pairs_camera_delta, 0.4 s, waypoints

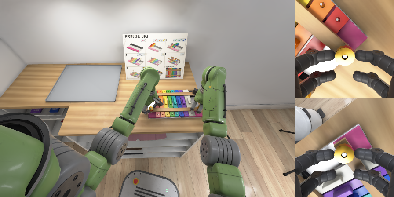R 287 51 746, 0 60 80, -51 69 -51, 28, tips 18 -22 131, 18 22 131, -18 21 130, -18 -21 130. L 7 56 743, 0 59 80, -73 55 -41, 27, tips 19 22 131, 18 -22 131, -18 -22 131, -18 21 130. Base. Camera 669, 0 -59 -81

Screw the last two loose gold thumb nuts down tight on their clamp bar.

R: position x=-1 y=+13 z=-10 rotation rx=+0.2 ry=-32.3 rz=-43.9 grip=-1 thumb thumb_x=+0 thumb_y=+0 thumb_z=+0 index index_x=+0 index_y=+0 index_z=+0 middle middle_x=+0 middle_y=+0 middle_z=+0 ring ring_x=+0 ring_y=+1 ring_z=-1 | L: position x=-6 y=+12 z=-10 rotation rx=+0.0 ry=-32.4 rz=-44.0 grip=-1 thumb thumb_x=-1 thumb_y=+0 thumb_z=+0 index index_x=+0 index_y=+0 index_z=+0 middle middle_x=+0 middle_y=+0 middle_z=+0 ring ring_x=+0 ring_y=+0 ring_z=+0 | base forward=+0 left=+0 turn_left=+0.0
